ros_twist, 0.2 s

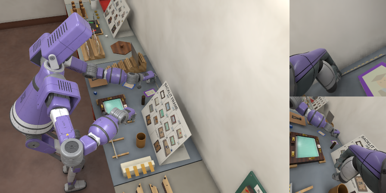R 402 -251 182, 6 6 -100, 70 71 9, 16, tips 15 32 125, 21 62 126, 4 62 125, -13 63 121. L 742 174 14, 55 10 -83, -81 -16 -56, 0, tips 21 -44 80, 17 -47 124, 6 -43 75, -10 -40 66. Base. Camera 150 -1142 1388, 25 63 -73, 95 -32 4

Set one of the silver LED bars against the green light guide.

right_twist: {linear: {x: 0.000, y: 0.000, z: 0.000}, angular: {x: 0.00, y: 0.00, z: 0.00}}
right_gripper: {position: 0.016}
right_thumb: {thumb_x: 0.000, thumb_y: 0.000, thumb_z: 0.000}
right_index: {index_x: 0.000, index_y: 0.000, index_z: 0.000}
right_middle: {middle_x: 0.000, middle_y: 0.000, middle_z: 0.000}
right_ring: {ring_x: 0.000, ring_y: 0.000, ring_z: 0.000}
left_twist: {linear: {x: -0.042, y: 0.079, z: -0.002}, angular: {x: 0.00, y: 0.00, z: 0.00}}
left_gripper: {position: 0.000}
left_thumb: {thumb_x: 0.000, thumb_y: 0.000, thumb_z: 0.000}
left_index: {index_x: 0.000, index_y: 0.000, index_z: 0.000}
left_middle: {middle_x: 0.000, middle_y: 0.000, middle_z: 0.000}
left_ring: {ring_x: 0.000, ring_y: 0.000, ring_z: 0.000}
cmd_vel: {linear: {x: 0.000, y: 0.000}, angular: {z: 0.00}}
